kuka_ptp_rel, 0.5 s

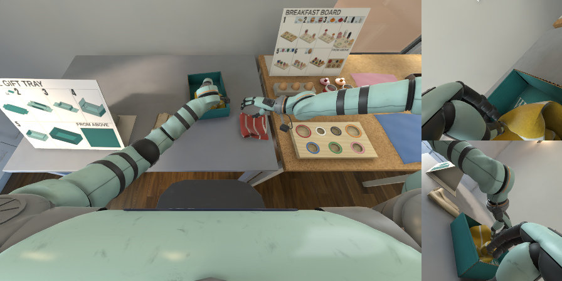R joints 81 71 -112 109 67 15 4, 458 -160 922, 20 36 -91, 46 79 41, 47, tips 13 9 105, 18 69 106, 3 69 106. L joints 43 2 -36 73 0 -77 80, 606 9 887, 36 3 -93, -93 -9 -36, 0, tips 13 -35 103, 18 -47 105, 3 -46 104. Torso joints 296. Base. Head 0 60. Camera 95 -2 1403, 43 0 -90, 0 -100 0

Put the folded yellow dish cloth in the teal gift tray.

R: PTP_REL {A1 -0.08, A2 0.10, A3 0.12, A4 0.13, A5 0.12, A6 -0.09, A7 -0.16}
L: PTP_REL {A1 7.07, A2 -0.42, A3 0.74, A4 -15.57, A5 3.69, A6 9.96, A7 -3.30}
